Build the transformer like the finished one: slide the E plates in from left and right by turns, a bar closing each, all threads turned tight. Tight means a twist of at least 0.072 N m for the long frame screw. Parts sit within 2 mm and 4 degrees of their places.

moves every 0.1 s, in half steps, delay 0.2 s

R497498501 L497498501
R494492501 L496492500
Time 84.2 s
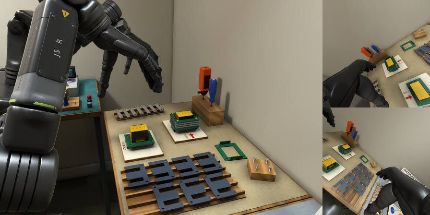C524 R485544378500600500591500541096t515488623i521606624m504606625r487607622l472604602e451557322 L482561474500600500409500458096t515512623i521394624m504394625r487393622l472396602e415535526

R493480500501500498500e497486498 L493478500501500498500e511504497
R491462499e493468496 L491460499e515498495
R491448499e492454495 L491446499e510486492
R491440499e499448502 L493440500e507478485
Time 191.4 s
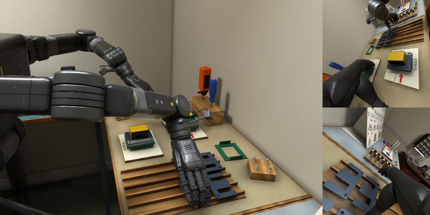C524 R525618383502600492533492406096t515478618i521616618m504616620r487617616l472611597e463542360 L479602478507600497413507548096t516520619i521387620m504402626r487386618l472389598e407548554

hold
R498498499 L499500497
hold
L498498496
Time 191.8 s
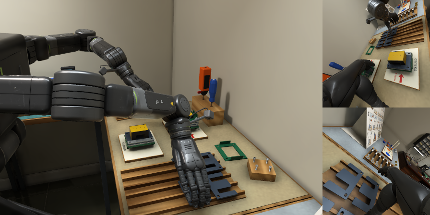C524 R525618384502600492533492406096t515478618i521616618m504616620r487617616l472611597e463542360 L479603478507600497413507548096t516520619i521387620m504402626r487386618l472389598e407548554

hold
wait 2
Ri501491504m500488504
Ri501484506m500486504
Ri500484505m500486504
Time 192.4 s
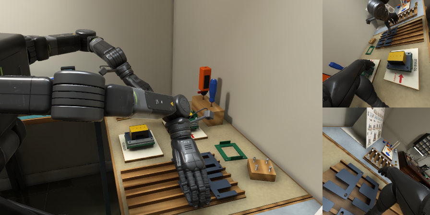C524 R525618384502600492533492406096t515478618i521616618m504616620r487617616l472611597e463542360 L479603477507600497413507548096t516520619i521387620m504402626r487386618l472389598e408548554

Ri499485504m500487503
Ri499490502m500490502
Ri500494501
hold
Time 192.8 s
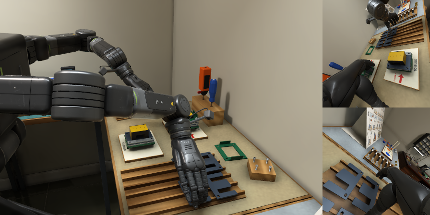C524 R525618383502600492533492406096t515478618i521596625m504597625r487617616l472611597e463542360 L479603477507600497413507548096t516520619i521387620m504402626r487386618l472389598e408548554

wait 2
R500516493503500499500
R499530487504500500500
R500530486503500499500
R501514491497500498500
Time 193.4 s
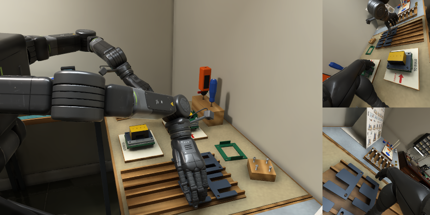C524 R525619383502600493533492406096t515478618i521592625m504593626r487617616l472611597e463543360 L479603478507600497413507548096t516520619i521387620m504402626r487386618l472389598e408548554

R500512493t500501500
R501512491
hold
hold
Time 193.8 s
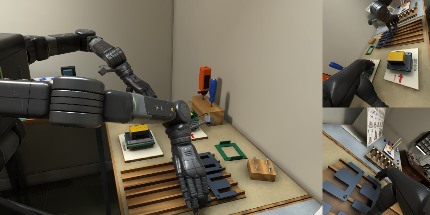C524 R525622382503600494532493406096t515476617i521592625m504593626r487617616l472611597e463545359 L479603478507600497413507548096t516520619i521387620m504402626r487386618l472389598e408548554

hold
R496496500
hold
Ri500486500m500488499 L498498499
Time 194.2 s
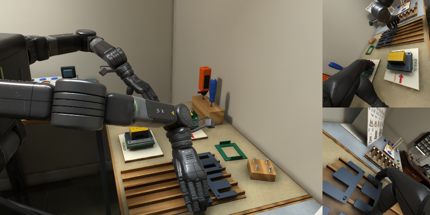C524 R526624381502600492532492406096t515477617i521592625m504593626r487617616l472611597e463546359 L479603477507600497413507548096t516520619i521387620m504402626r487386618l472389598e408548554

hold
Rm500489500
Ri500487499m500490500
Ri500487499
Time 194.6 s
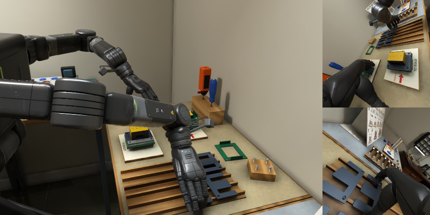C524 R525623381503600492532491406093t515477617i521585625m504585625r487617616l472612597e463545359 L479603477507600497413507548096t516520619i521387620m504402626r487386618l472389598e408548554

Rm501492500
Rt499502501m501494500
Rt498503501
Rm500494499
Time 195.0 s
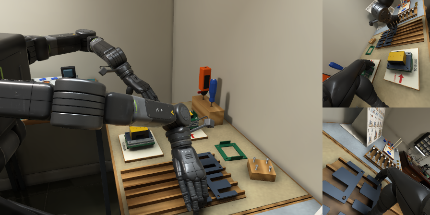C524 R525623381503600492532491406091t516476617i521582625m504582626r487617616l472612597e463545359 L479603477507600497413507548096t516520619i521387620m504402626r487386618l472389598e408548554

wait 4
R499500497
hold
hold
hold
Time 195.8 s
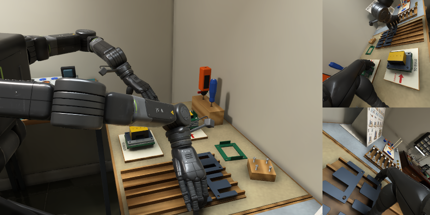C524 R525623381503600492532491406091t516476617i522582625m504582626r487617616l472612597e463545359 L479603477507600497413507548096t516520619i521387620m504402626r487386618l472389598e408548554

R498492496
R498484496
R499476497
R498470499
R492466505500494500500
R486462515500484500500
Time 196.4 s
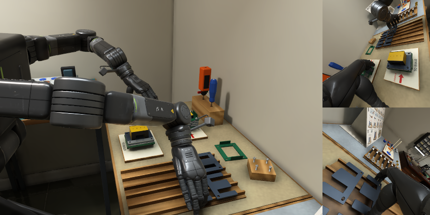C524 R525621380503600492533491406091t516476617i522582625m504582626r487617616l472612596e463544358 L479603477507600497413507548096t516520619i521387620m504402626r487386618l472389598e408548554

R477450528500472500500e493456481
R470438540500464500500e489446479
R467434545500460500500e488446478
R466438547500458500500e488456481
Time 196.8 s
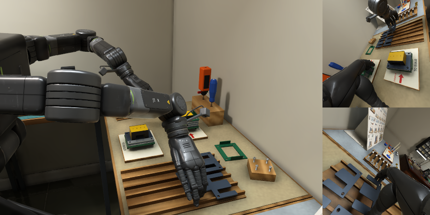C524 R523615383503600492541491409091t516476617i522582625m504582626r487617616l472613596e462539356 L479603477507600497413507548096t516520619i521387620m504402626r487386618l472389598e408548554

R467454545500458500500e489464484
R467464545502458501500e489468484
R465482544502458501500
R467488545500460500500
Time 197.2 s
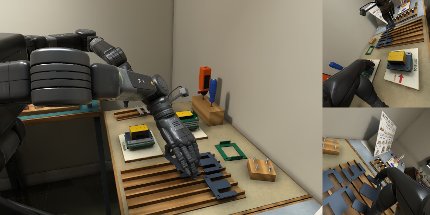C524 R517603393506600493565491424091t516476617i522582625m504582626r487617616l472613596e459529352 L479602478507600497413507548096t516520619i521387620m504402626r487386618l472389598e408548554

R467494545500460500500
R467496545500458500500
R465498544502458501500
R467496545502458501500e496492495
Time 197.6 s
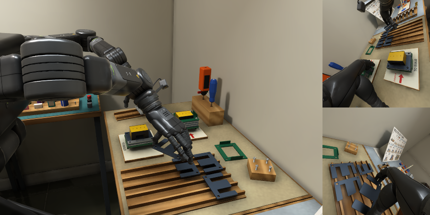C524 R511601402507600495583491445091t516476617i522582625m504582626r487617616l472613596e458526350 L479603477507600497413507548096t516520619i521387620m504402626r487386618l472389598e408548554

R466498547502458501500e497490498
R466498547500458500500e498494499
R467500545501458498500e498496499
R466502543501460498500
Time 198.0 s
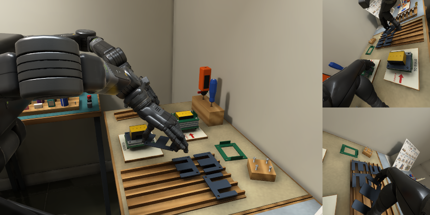C524 R505601411508600497595492471091t516476617i522582625m504582626r487617616l472613596e457525348 L479603477507600497413507548096t516520619i521387620m504402626r487386618l472389598e408549554

R465508544502460501500
R467508545502458501500
R467514545500458500500
R466516543500460500500
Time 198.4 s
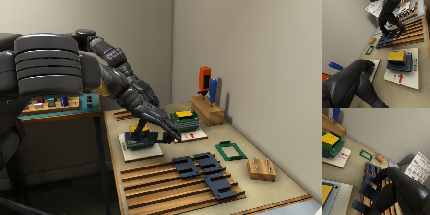C524 R498602420509600500600491499091t516476617i522582625m504582626r487617616l472613596e457525348 L479603477507600497413507548096t516520619i521387620m504402626r487386618l472389598e408548554

R472514537500466500500e503504507
R477508528502472501500
R485502517502484501500
R493500507502492501500
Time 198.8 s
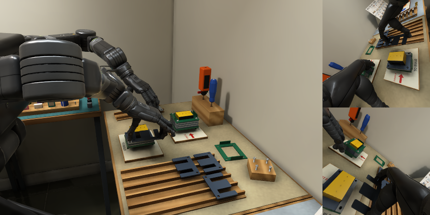C524 R492605429509600502596491526091t516476617i522582625m504582626r487617616l472613596e458527349 L479603477507600497413507548096t516520619i521387620m504402626r487386618l472389598e408548554

hold
hold
hold
hold
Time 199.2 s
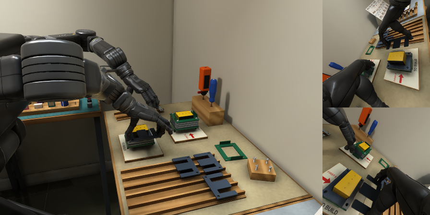C524 R491606432508600503594492533091t516476617i522582625m504582626r487617616l472613596e458527350 L479603477507600497413507548096t516520619i521387620m504402626r487386618l472389598e408548554

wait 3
R497516498500502500500
R496534500
R493542503497502501500
R496534507497502501500
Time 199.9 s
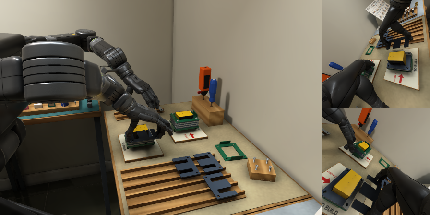C524 R491608432508600503594492533091t516476617i522582625m504582626r487617616l472613596e458527350 L479603478507600497413507548096t516520619i521387620m504402626r487386618l472389598e408548554

R493518512e507510526
R493506515e505500522
R491500518
R489504521
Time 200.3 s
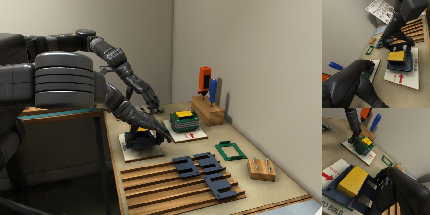C524 R490614433507600501595493532091t516476617i522582625m504582626r487617616l472613596e460532353 L479603478507600497413507548096t516520619i521387620m504402626r487386618l472389598e408548554

R488504523
R488504523
R491502514
R494498506
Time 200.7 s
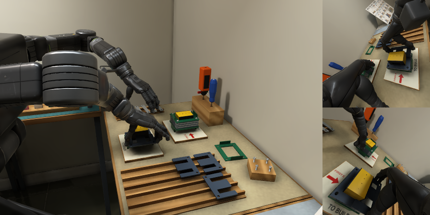C524 R488615438507600501595493532091t516476617i522582625m504582626r487617616l472613596e461533358 L479603478507600497413507548096t516520619i521387620m504402626r487386618l472389598e408548554

hold
hold
R497498498
Rt500501500i500511499m500514500l500501500
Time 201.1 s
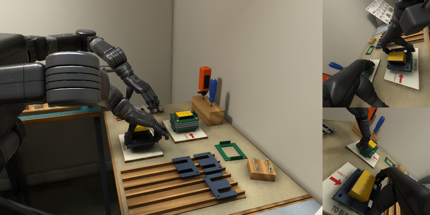C524 R488616439508600501595492531091t516476617i522582625m504583626r487617616l472613596e462534359 L479603478507600497413507548096t516520619i521387620m504402626r487386618l472389598e408548554

Ri500514499
Ri499514499m501514500
Rt500499500i500507499m500509499
Ri500500501m500503500
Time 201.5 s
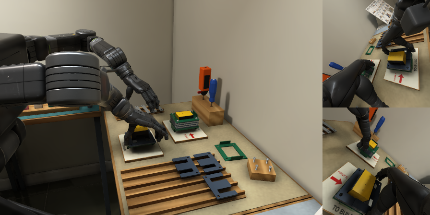C524 R487616439507600502595492532096t516477617i522593625m504595627r487617616l472613596e462534359 L479603478507600497413507548096t516520619i521387620m504402626r487386618l472389598e408548554

Ri501496501m500499500
Ri500496501m500498500
Rl500500501
Rm500500499
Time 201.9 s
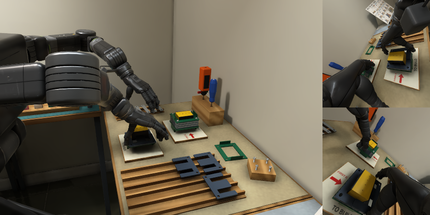C524 R488616439507600502595493532096t515476617i522595625m504599626r487617616l472613595e462534359 L479603478507600497413507548096t516520619i521387620m504402626r487386618l472389598e408548554

hold
hold
R503496476500502504500
R505494454499502509500
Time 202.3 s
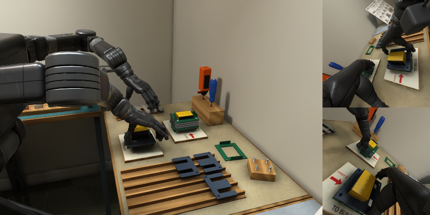C524 R488616439507600502595493532096t515476617i521593625m504598625r487617616l472612597e462534359 L479603478507600497413507548096t516520619i521387620m504402626r487386618l472389598e408548554

R498492440498504511500e487482454
R480492442497502508500
R454494457
R438498471499500502500
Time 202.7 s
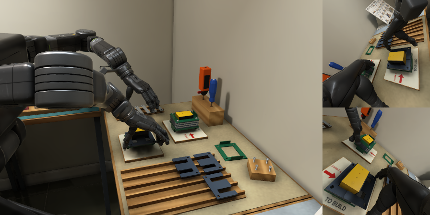C524 R488615431502600501595498530096t516476617i521594625m504598625r487617616l472612597e460532353 L479603477507600497413507548096t516520619i521387620m504402626r487386618l472389598e408548554

R442500487
R454500502
R472500515e506496520
R483498527
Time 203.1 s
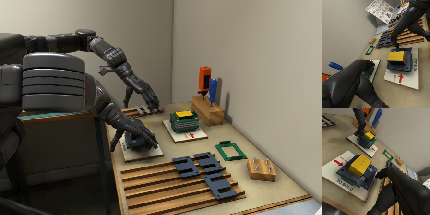C524 R477615426501600500595499530096t516476617i521593625m504598625r487617616l472612597e458531347 L479603477507600497413507548096t516520619i521387620m504402626r487386618l472389598e408548554

R488498530
R489498529
R492498516
Ri500499500
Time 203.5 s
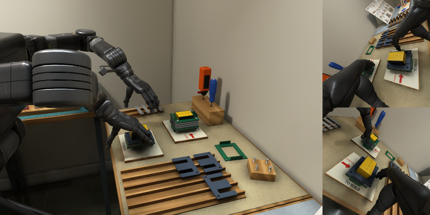C524 R474615431501600500595499530096t516476617i521593625m504598625r487617616l472612597e460531353 L479603478507600497413507548096t516520619i521387620m504402626r487386618l472389598e408548554

R500496493
R502494489
R502494489
hold
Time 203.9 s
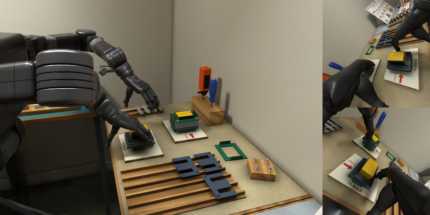C524 R474615432501600500595499530096t516476617i521593625m504598625r487617616l472612597e460532355 L479603477507600497413507548096t516520619i521387620m504402626r487386618l472389598e408548554

hold
Ri500501500
hold
R499494497 L497494505500504500500t499499500m500485496
R498488496 L496486518500512500500
R501478491500504500500 L493480538500522500500
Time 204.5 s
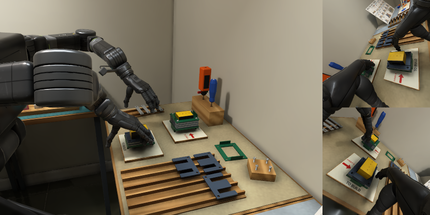C524 R474614432501600500595499530096t516476617i521593625m504598625r487617616l472612597e460531353 L479603478507600497413507548096t516520619i521387620m504401625r487386618l472389598e408548554

R507472485500510500500 L489478555500530500500
R515468476500518500500e492476486 L487478563500534500500
R520466468500526500500e491476487 L487482565501536498500
R516472470500524500500e491480487 L487490565501538498500
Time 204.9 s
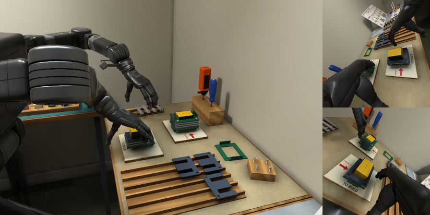C524 R475610430501600500597499526096t516476617i521593625m504598625r487617616l472612597e459529352 L477600486506600496422507562096t515519619i521387620m504387622r487386618l472389598e402546557

R509482482500516500500 L487494565501538498500
R501496494 L486512564500538500500
R500496500500500500500 L489528566500540500500
L488554564500538500500
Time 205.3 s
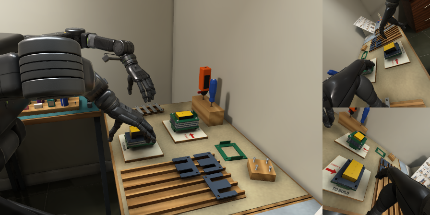C524 R478606425500600500599500512096t516476617i521594625m504598625r487617616l472612597e458526349 L475598499506600495439507579096t515519619i521387620m504387622r487386618l472389598e394547560

L489574555502534501500
L490578543503526499500
L491570532501520498500e510522495
L495548523501514498500e509512496
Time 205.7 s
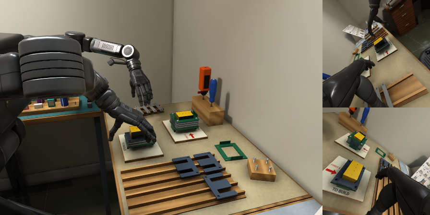C524 R478606426500600500599500513096t516476617i521594625m504598625r487617616l472612597e458526350 L473610511503600493460507591096t515519619i521387620m504387622r487386618l472389598e392551561

L495524511
hold
hold
L499496497
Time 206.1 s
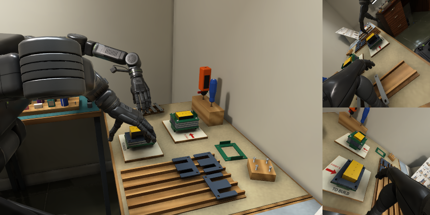C524 R478606426500600500599500513096t516476617i521594625m504598625r487617616l472612597e458526350 L472618515504600493468507594096t515519619i521387620m504387622r487386618l472389598e393554560

Lm500509504
R499500497 Lm500513503
Lm500513503
hold
hold
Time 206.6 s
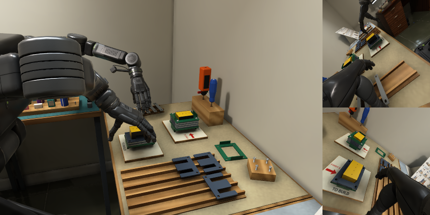C524 R478606426500600500599500513096t516476617i521594625m504598625r487617616l472612597e458526349 L473618515504600494467507594096t515519619i521387620m504394624r487386618l472389598e393554560

hold
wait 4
L499510497
L499522497500502500500
L499526497
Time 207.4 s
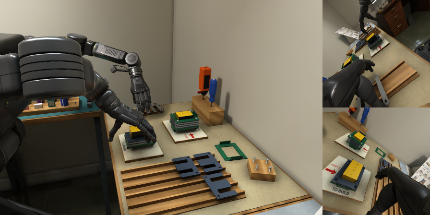C524 R478606425500600500599500513096t516476617i521594625m504598625r487617616l472612597e458526349 L473618515504600494467507594096t515519619i521387620m504401625r487386618l472389598e393554560

L500520500
L498510499
hold
L499498497500500500500
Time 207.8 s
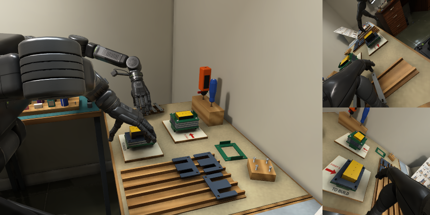C524 R478606425500600500599500513096t516476617i521594625m504598625r487617616l472612597e458526349 L473623515503600493468507595096t515519619i521387620m504401625r487386618l472389598e395556560

hold
hold
Lm500507500
hold
Lm500507500
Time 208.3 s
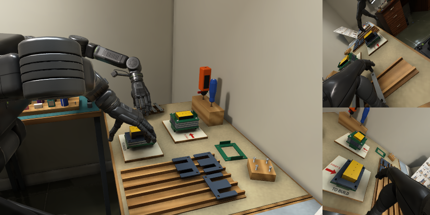C524 R478606425500600500599500513096t516476617i521594625m504598625r487617616l472612597e458526349 L473624515503600493468507595096t515519619i521387620m504402625r487386618l472389598e395557559

Lm500507500
Lm500507500
Lm500507499
Lm500507499
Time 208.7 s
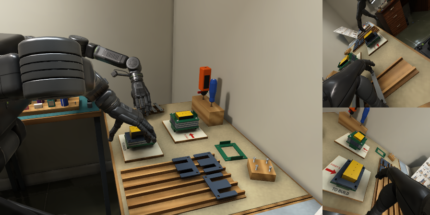C524 R478606425500600500599500513096t516476617i521594625m504598625r487617616l472612597e458526349 L473624515503600493468507595096t515520619i521387620m504411626r487386618l472389598e395557559

Lm501507499
Lm501507499
hold
hold
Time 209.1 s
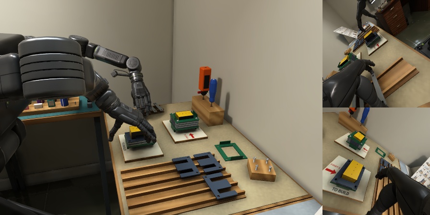C524 R478606425500600500599500513096t516476617i521594625m504598625r487617616l472612597e458526349 L473624515503600493468507595096t515521618i521387620m504414625r487386618l472389598e395557559

hold
hold
L498496496
hold
hold
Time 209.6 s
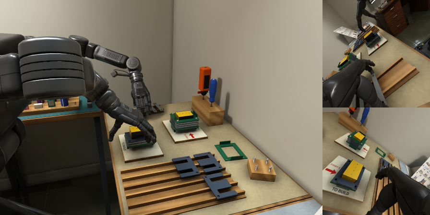C524 R478606425500600500599500513096t516476617i521594625m504598625r487617616l472612597e458526349 L473624515503600493468507595096t516521618i521387620m504414625r487386618l472389598e395557559

L498496499
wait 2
R509490486500510500500 L499488497
R521480473501520498500 L499480497
R537470460499532497500 L500466488500494500500
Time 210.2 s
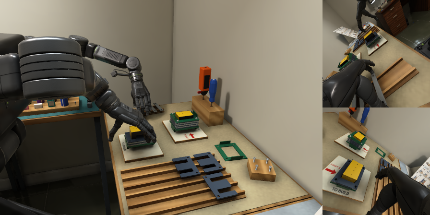C524 R478606425500600500599500513096t516476617i521594625m504598625r487617616l472612597e458526349 L473623515503600493468507595096t516521618i521387620m504414625r487386618l472389598e395557559

R545466450499538497500e490480486 L499456478500486500500
R549464448499542497500 L503440462500474500500
R550462446499542497500 L506428449500464500500
R550464446499542497500 L507428440500460500500
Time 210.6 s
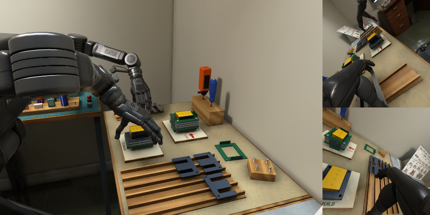C524 R486601418502600499600498491096t516476617i521594625m504598625r487617616l472612597e456524347 L473617512504600494463507592096t516521618i521387620m504414625r487386618l472389598e393555560

R551462445499542497500 L508432439500458500500
R550462446499542497500 L507448436500458500500
R549462448499542497500e494484501 L507464436500458500500
R546464453499538497500 L506482438499456502500e526480493
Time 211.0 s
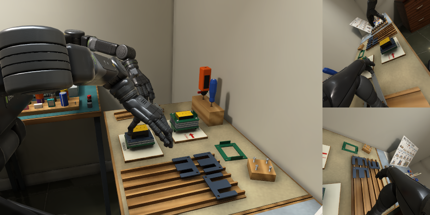C524 R496594407503600499593497463096t516476617i521594625m504598625r487617616l472612597e455521344 L475604502505600495439507579096t516521618i521387620m504414625r487386618l472389598e392549561

R538470458499532497500 L508490439499456502500
R521482473498520499500 L506496438500458500500
R509490486 L506496438500458500500
L508498439500456500500
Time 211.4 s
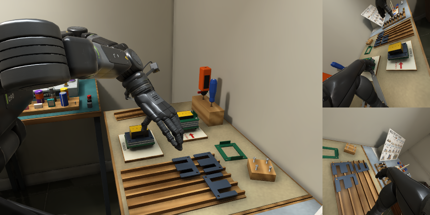C524 R504588399504600498581496441096t516476617i521594625m504598625r487617616l472612597e454519344 L477601490506600497419507558096t516521618i521387620m504414625r487386618l472389598e397546559

L509498440498456499500
R497498501 L509498437498456499500
L508500439498456499500
L506504438500456500500
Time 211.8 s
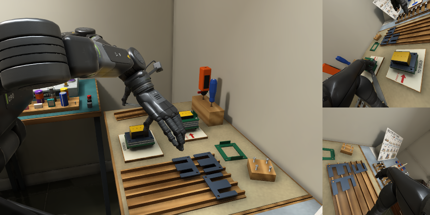C524 R505587398504600497580495440096t516476617i521594625m504598625r487617616l472612597e454519344 L478601478507600498406507533096t516521618i521387620m504414625r487386618l472389598e408546554

L506510438500458500500
L508514439500458500500e578510424
L508516442500458500500
R498498499 L506514449500464500500
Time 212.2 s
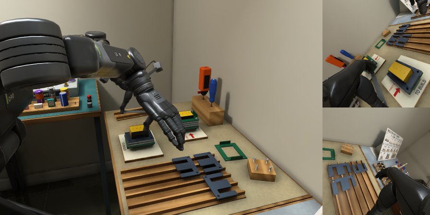C524 R505587398504600497580495440096t516476617i521594625m504598625r487617616l472612597e454519344 L480602466507600500400507504096t516521618i521387620m504414625r487386618l472389598e422549543

L504512460500472500500
L502506478500484500500
L499502490502492501500
L498498499
